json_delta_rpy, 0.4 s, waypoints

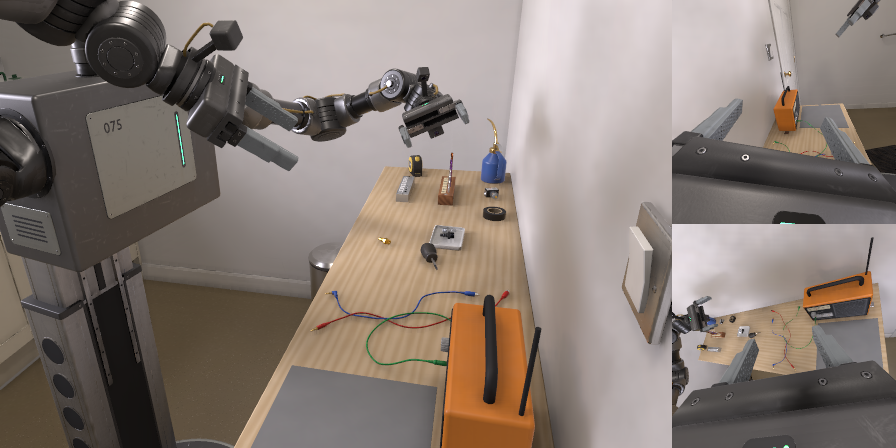R 450 -71 424, 58 56 -59, 45 -82 -34, 76. L 521 392 335, 40 -91 -7, -85 -34 -39, 110. Camera 788 -624 592, -40 82 -41, 90 43 -2

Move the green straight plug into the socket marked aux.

{"right": {"position": {"x": 52.7, "y": 44.1, "z": -105.8}, "rotation": {"roll": -8.1, "pitch": 1.7, "yaw": -5.5}, "grip": 0.55}, "left": {"position": {"x": -0.8, "y": -0.7, "z": 0.7}, "rotation": {"roll": 0.0, "pitch": -0.1, "yaw": 0.0}}}
